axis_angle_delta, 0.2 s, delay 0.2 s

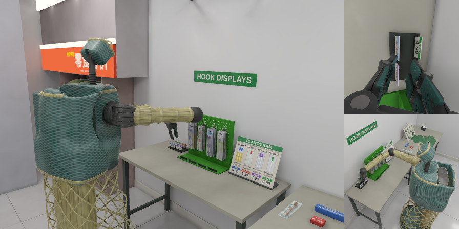R 881 -96 130, 27 -8 -96, 81 -53 27, 30. Base. Camera -1028 -1177 798, 85 49 -21, 50 -86 2

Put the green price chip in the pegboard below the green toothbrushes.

position: 7.9 0.6 -3.4; rotation: 0.11 0.70 0.70 19.4
base: 0.0 0.0 0.0
